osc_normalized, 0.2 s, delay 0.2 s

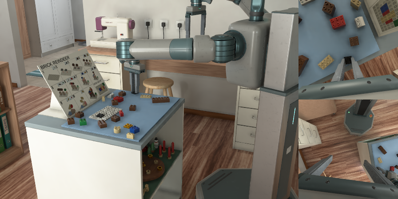R 507 -128 330, 0 0 -100, 0 100 0, 128. L 672 220 28, 0 0 -100, 100 6 0, 24. Camera -719 1439 685, 67 -65 -36, -70 -72 -2

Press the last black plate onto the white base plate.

[0.000, 0.000, 0.000, 0.000, 0.000, 0.000, -1.00, -0.106, 0.260, 0.077, -0.007, 0.006, 0.049, 0.99]
